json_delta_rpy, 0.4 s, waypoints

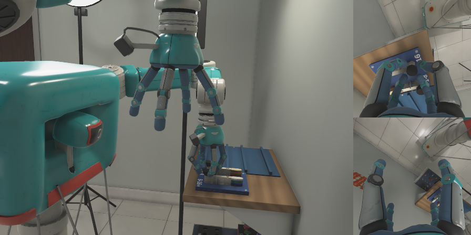R 405 -141 257, 0 0 -100, 0 100 0, 126, tips 0 -73 123, 72 0 123, 0 72 123, -72 0 123. L 408 165 46, 1 1 -100, -84 -54 -1, 32, tips 0 23 124, 23 0 124, 0 -23 124, -23 0 123. Base. Camera 546 -604 355, -28 94 -21, 96 29 3

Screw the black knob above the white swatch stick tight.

{"right": {"position": {"x": -0.1, "y": 0.0, "z": 0.0}}, "left": {"position": {"x": 0.1, "y": 0.1, "z": 0.1}, "rotation": {"roll": 0.0, "pitch": 0.0, "yaw": -0.2}, "grip": 0.15, "thumb": {"thumb_x": 0.0, "thumb_y": -7.8, "thumb_z": -1.0}, "index": {"index_x": -7.6, "index_y": 0.0, "index_z": -0.9}, "middle": {"middle_x": 0.0, "middle_y": 6.0, "middle_z": 0.0}, "ring": {"ring_x": 6.5, "ring_y": 0.0, "ring_z": -1.0}}}
